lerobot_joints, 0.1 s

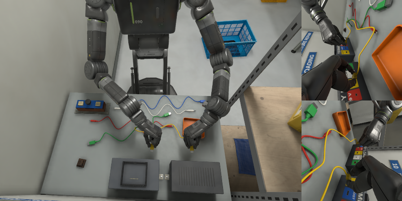R joints 44 10 -47 76 38 -47 -54, 608 18 78, 65 -6 -76, 14 99 4, 5, tips 14 32 124, 16 58 125, 7 45 63, -11 43 56, -22 42 51. L joints 36 30 -28 79 68 -52 -88, 615 201 77, 67 3 -74, -9 100 -4, 2, tips 12 -35 124, 18 -60 125, 7 -45 63, -10 -43 56, -22 -42 51. Torso joints 376. Base. Camera 802 29 901, -46 -2 -89, 0 100 -3
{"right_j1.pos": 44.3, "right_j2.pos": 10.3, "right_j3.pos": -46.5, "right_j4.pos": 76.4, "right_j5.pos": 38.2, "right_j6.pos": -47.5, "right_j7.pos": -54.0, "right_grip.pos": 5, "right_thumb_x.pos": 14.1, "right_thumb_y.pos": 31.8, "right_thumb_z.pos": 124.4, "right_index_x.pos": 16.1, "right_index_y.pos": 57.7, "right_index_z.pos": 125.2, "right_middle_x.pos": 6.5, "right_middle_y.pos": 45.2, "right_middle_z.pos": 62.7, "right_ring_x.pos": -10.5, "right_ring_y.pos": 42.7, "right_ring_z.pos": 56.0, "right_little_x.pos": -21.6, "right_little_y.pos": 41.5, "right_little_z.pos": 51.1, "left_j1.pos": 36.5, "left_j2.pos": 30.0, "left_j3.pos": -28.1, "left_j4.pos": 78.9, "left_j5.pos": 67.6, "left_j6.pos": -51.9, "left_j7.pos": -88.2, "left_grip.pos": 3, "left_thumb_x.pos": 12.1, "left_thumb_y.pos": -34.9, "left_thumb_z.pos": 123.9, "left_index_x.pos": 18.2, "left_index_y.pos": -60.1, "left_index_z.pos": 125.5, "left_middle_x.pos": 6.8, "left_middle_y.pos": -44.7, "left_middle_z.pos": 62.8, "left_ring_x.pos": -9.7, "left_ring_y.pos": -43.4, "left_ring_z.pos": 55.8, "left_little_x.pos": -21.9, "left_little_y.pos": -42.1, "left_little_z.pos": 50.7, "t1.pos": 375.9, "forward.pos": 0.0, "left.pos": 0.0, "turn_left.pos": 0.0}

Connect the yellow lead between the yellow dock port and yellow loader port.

{"right_j1.pos": 48.8, "right_j2.pos": 8.0, "right_j3.pos": -47.9, "right_j4.pos": 64.6, "right_j5.pos": 50.4, "right_j6.pos": -42.7, "right_j7.pos": -66.9, "right_grip.pos": 0, "right_thumb_x.pos": 18.6, "right_thumb_y.pos": 59.8, "right_thumb_z.pos": 113.4, "right_index_x.pos": 21.0, "right_index_y.pos": 30.9, "right_index_z.pos": 112.3, "right_middle_x.pos": 6.5, "right_middle_y.pos": 45.2, "right_middle_z.pos": 63.5, "right_ring_x.pos": -10.3, "right_ring_y.pos": 42.9, "right_ring_z.pos": 55.9, "right_little_x.pos": -21.2, "right_little_y.pos": 41.5, "right_little_z.pos": 51.8, "left_j1.pos": 42.2, "left_j2.pos": 26.8, "left_j3.pos": -28.0, "left_j4.pos": 64.8, "left_j5.pos": 78.1, "left_j6.pos": -55.1, "left_j7.pos": -105.5, "left_grip.pos": 0, "left_thumb_x.pos": 16.2, "left_thumb_y.pos": -46.5, "left_thumb_z.pos": 120.6, "left_index_x.pos": 17.7, "left_index_y.pos": -46.4, "left_index_z.pos": 120.4, "left_middle_x.pos": 6.8, "left_middle_y.pos": -44.8, "left_middle_z.pos": 62.7, "left_ring_x.pos": -9.9, "left_ring_y.pos": -42.8, "left_ring_z.pos": 56.4, "left_little_x.pos": -21.5, "left_little_y.pos": -41.5, "left_little_z.pos": 51.2, "t1.pos": 376.0, "forward.pos": 0.1, "left.pos": 0.0, "turn_left.pos": 0.0}
